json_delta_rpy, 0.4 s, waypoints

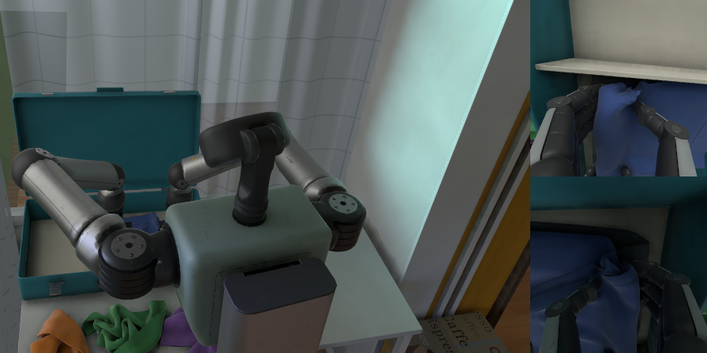R 512 -3 53, 0 0 -100, -100 9 0, 41, tips 0 -33 145, 23 26 146, 0 26 146, -23 26 146. L 542 184 59, 0 -1 -100, 99 -13 0, 37, tips 0 28 144, 23 -26 146, 0 -27 146, -23 -26 146. Base. Camera -696 394 1320, 71 -39 -59, -39 -91 13

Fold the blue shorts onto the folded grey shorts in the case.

{"right": {"position": {"x": -3.7, "y": 1.6, "z": 0.0}, "grip": 0.02, "thumb": {"thumb_x": 0.0, "thumb_y": 24.0, "thumb_z": -5.3}, "index": {"index_x": 0.0, "index_y": -12.5, "index_z": -2.8}, "middle": {"middle_x": 0.0, "middle_y": -12.5, "middle_z": -2.8}, "ring": {"ring_x": 0.0, "ring_y": -12.6, "ring_z": -3.1}}, "left": {"position": {"x": -4.5, "y": -0.2, "z": 0.0}, "rotation": {"roll": -0.4, "pitch": 0.0, "yaw": 0.0}, "grip": 0.18, "thumb": {"thumb_x": 0.0, "thumb_y": -8.5, "thumb_z": -1.6}, "index": {"index_x": 0.0, "index_y": 4.3, "index_z": -1.0}, "middle": {"middle_x": 0.0, "middle_y": 4.9, "middle_z": -1.0}, "ring": {"ring_x": 0.0, "ring_y": 5.1, "ring_z": -1.0}}, "base": {"forward": 0.0, "left": -0.1, "turn_left": 0.0}}
